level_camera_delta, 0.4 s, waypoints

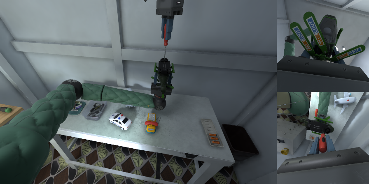R 116 117 511, 6 100 -2, -34 4 94, 22. L 125 285 488, -1 -100 0, -99 1 15, 57. Base. Head 9 39. Camera 683, 0 64 77, 100 0 0

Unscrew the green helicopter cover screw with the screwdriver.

R501510499497445501479 L500500500500500500490 B500500500
